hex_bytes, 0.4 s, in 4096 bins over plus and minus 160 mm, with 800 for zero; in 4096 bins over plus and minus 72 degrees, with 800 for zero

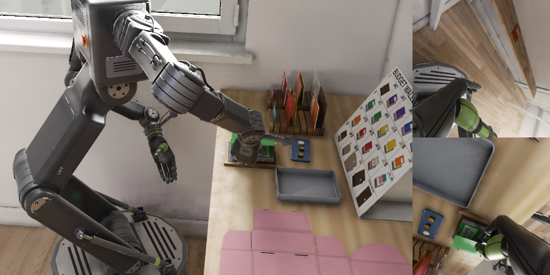R 169 771 1272, 22 25 94, -20 96 -21, 0, tips 15 41 124, 17 52 125, 7 45 63, -10 43 56, -22 42 51. L -113 1008 1490, 2 8 -100, -54 -84 -7, 96, tips 15 12 123, 21 -106 124, 4 -106 125, -13 -107 122, -28 -104 102. Base. Camera 1616, 2 51 86, 100 -3 0

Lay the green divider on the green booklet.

80483A811800800800FFF800800800800800800800800800800800800800800800800800800800800800000800800800800800800800800800800800800800800800800800800
